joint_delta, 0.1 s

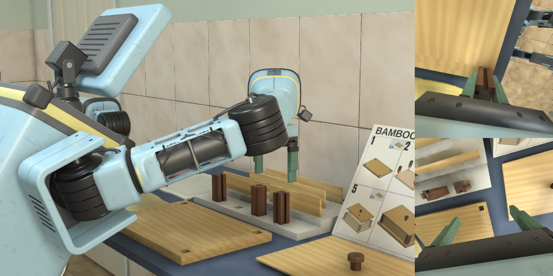R joints 145 31 -97 80 -73 97 -131, 588 -186 169, 0 0 -100, 0 -100 0, 110. L joints 139 46 -95 141 101 -86 5, 336 161 64, 0 0 -100, -100 -1 0, 30. Torso joints 293. Base. Camera -349 -1274 503, 56 81 -17, 82 -57 -2

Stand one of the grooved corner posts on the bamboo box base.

L500500500500500500500514 B500500500
